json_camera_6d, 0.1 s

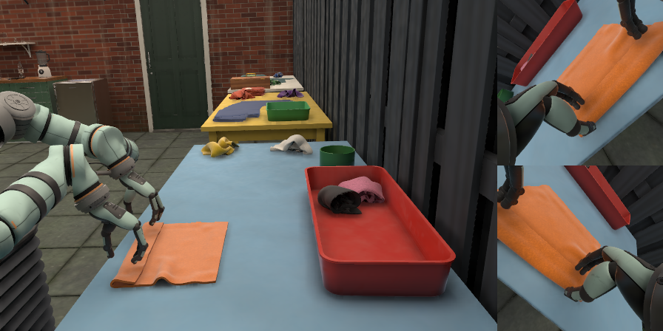R -246 174 782, -10 95 29, 99 11 -1, 36, tips 13 15 104, 18 63 106, 4 64 106. L -253 127 943, -10 95 29, -99 -11 2, 36, tips 13 -15 104, 17 -64 105, 3 -64 106. Base. Camera 425, -4 -96 -29
{"right": {"position": [-0.246, 0.174, 0.782], "rotation": [0.042, -0.290, 0.956, 0.994, 0.105, -0.011], "gripper": 0.036, "thumb": [0.013, 0.015, 0.104], "index": [0.018, 0.063, 0.106], "middle": [0.004, 0.064, 0.106]}, "left": {"position": [-0.253, 0.127, 0.943], "rotation": [-0.049, 0.285, -0.957, -0.994, -0.106, 0.019], "gripper": 0.036, "thumb": [0.013, -0.015, 0.104], "index": [0.017, -0.064, 0.105], "middle": [0.003, -0.064, 0.106]}, "base": [0.000, 0.000, 0.000]}

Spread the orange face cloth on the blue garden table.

{"right": {"position": [-0.251, 0.187, 0.786], "rotation": [0.042, -0.290, 0.956, 0.999, 0.033, -0.034], "gripper": 0.036, "thumb": [0.013, 0.015, 0.104], "index": [0.018, 0.063, 0.106], "middle": [0.004, 0.064, 0.106]}, "left": {"position": [-0.258, 0.139, 0.947], "rotation": [-0.049, 0.286, -0.957, -0.999, -0.033, 0.041], "gripper": 0.036, "thumb": [0.013, -0.015, 0.104], "index": [0.017, -0.064, 0.105], "middle": [0.003, -0.064, 0.106]}, "base": [0.000, 0.000, 0.000]}
